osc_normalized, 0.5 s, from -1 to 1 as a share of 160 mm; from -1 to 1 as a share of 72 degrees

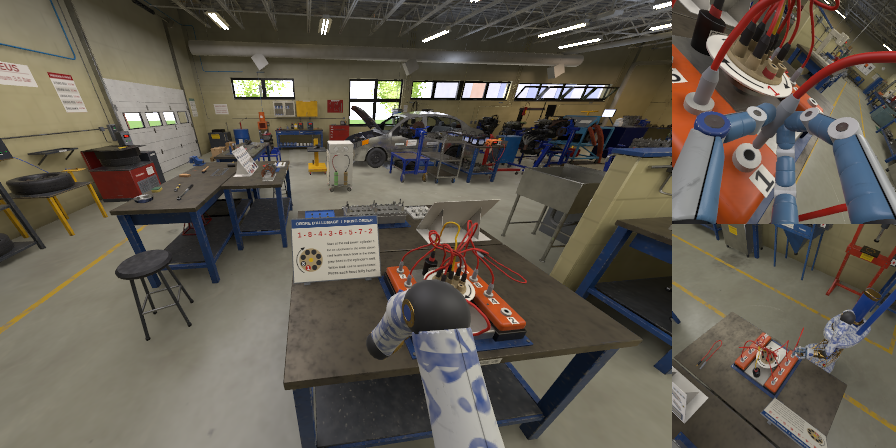R 631 -6 163, 76 -64 -7, -64 -77 9, 6, tips 0 -16 146, 4 6 143, -6 6 143. Base. Camera 29 174 751, 86 22 -46, 25 -97 0

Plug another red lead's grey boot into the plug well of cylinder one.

[0.000, 0.000, 0.000, 0.000, 0.000, 0.000, 0.79, 0.000, 0.000, 0.000, 0.000, 0.000, 0.000, 0.000, 0.000, 0.000, 0.000, 0.000, 0.000]
